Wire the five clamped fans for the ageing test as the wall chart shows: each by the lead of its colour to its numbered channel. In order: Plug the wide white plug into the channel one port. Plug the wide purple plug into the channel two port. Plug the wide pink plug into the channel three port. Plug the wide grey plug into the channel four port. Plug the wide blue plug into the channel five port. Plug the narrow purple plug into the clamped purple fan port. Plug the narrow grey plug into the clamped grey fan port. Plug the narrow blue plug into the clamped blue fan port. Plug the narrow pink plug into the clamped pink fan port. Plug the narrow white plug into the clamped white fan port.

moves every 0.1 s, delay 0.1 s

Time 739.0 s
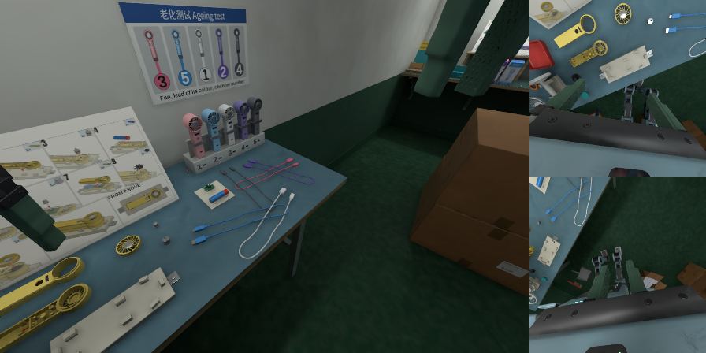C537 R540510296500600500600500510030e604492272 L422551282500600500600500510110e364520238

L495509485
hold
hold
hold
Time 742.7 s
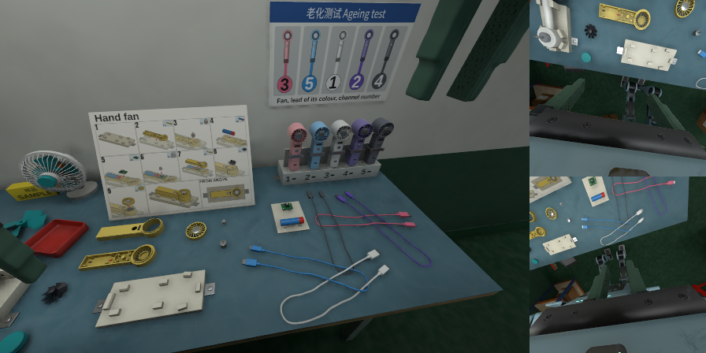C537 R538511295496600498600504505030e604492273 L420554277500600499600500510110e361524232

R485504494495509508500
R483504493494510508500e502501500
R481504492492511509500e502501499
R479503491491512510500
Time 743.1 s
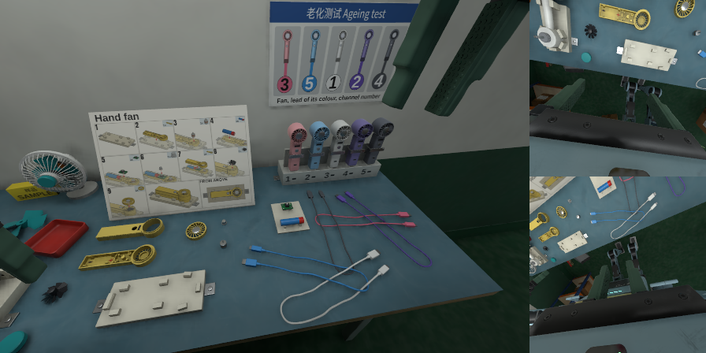C537 R531513293484598492599515492030e605493273 L420554277500600499600500510110e361524232

R477502490490514511500
R476500489488515511500
R475499488485516511500
R474497487483518512500
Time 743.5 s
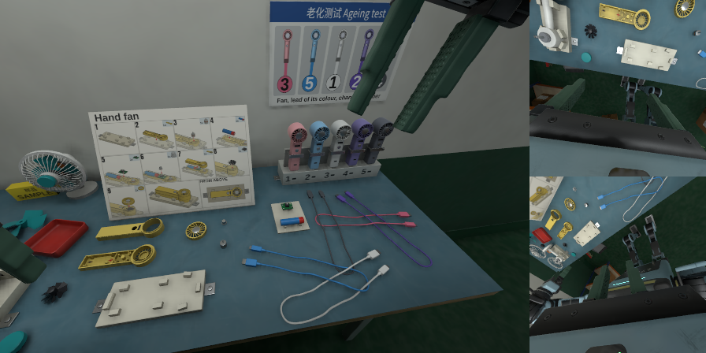C537 R521513289467593483591527469030e606495274 L420554277500600499600500510110e361523232

R473494487481519512500e505504500
R473492487478520511500e504503500
R473489488475521510500
R473487490472522510500
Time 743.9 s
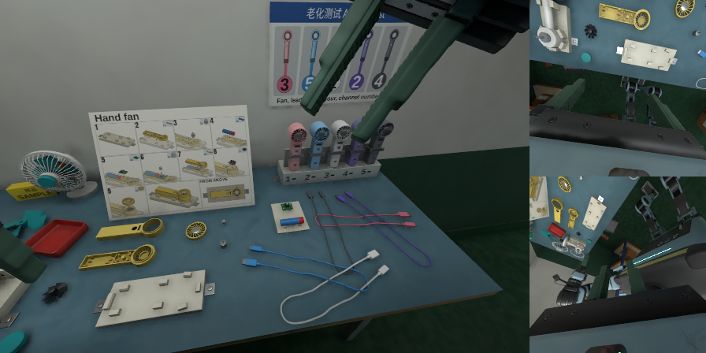C537 R510511283446579471573527438030e607497274 L420554277500600499600500510110e361524232

R474484492469522510500
R476482495467523509500
R477480498464523507500
R478479502461522507500
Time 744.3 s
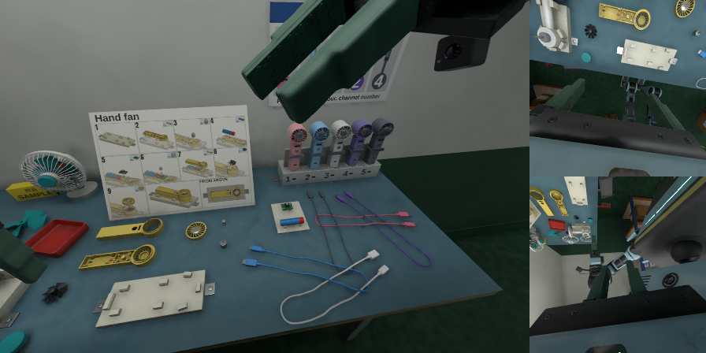C537 R499505280425555463545501411030e609500276 L420554277500600499600500510110e361524232

R480478507458522506500
R483479513456522505500
R486480517454521505500
R489483522452520506500
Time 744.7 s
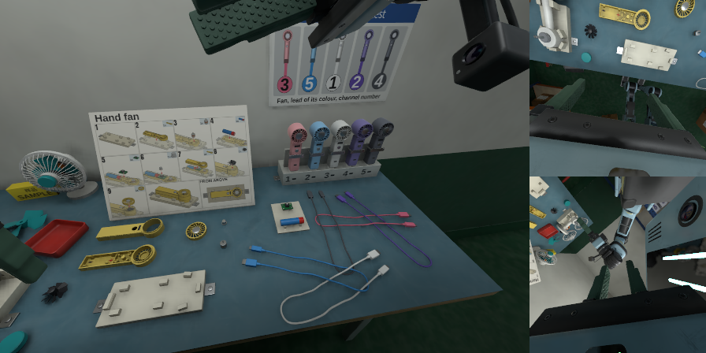C537 R490496282409525466517448416030e611503276 L420554277500600499600500510110e361524232

R492487528451520505500
R494492532449519505500
R497496535448519506500
R501503539447519506500
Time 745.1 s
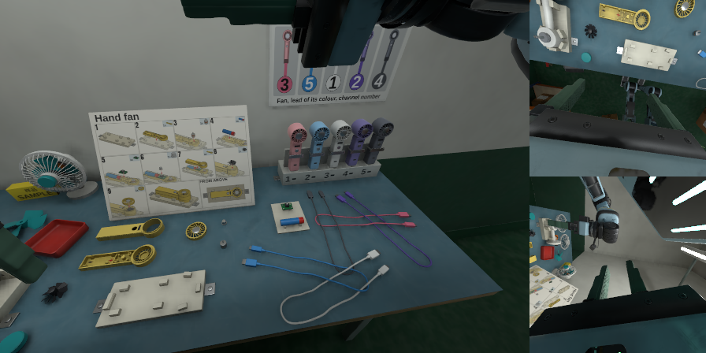C537 R486490294401499487505405470030e613505276 L420554277500600499600500510110e361524232

R504509540447518507500
R506516541447519508500
R507521539448520508500e502508503
R508526535450520508500e501502501
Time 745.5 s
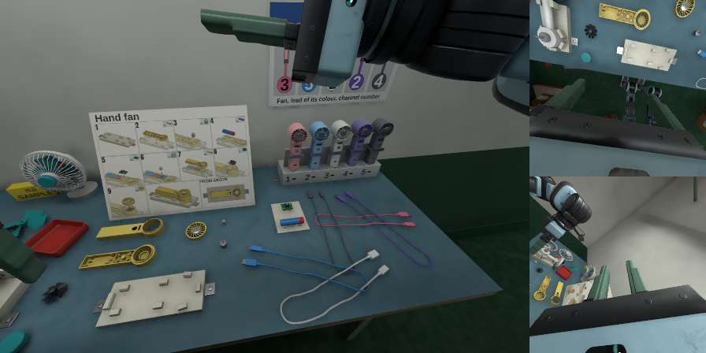C537 R487494311403491521517412544030e614509277 L420554277500600499600500510110e361524232

R510530532453521508500e498499501
R512536529456522507500e496498502
R515544528457524506500e493498504
R519552527457526506500e493499505
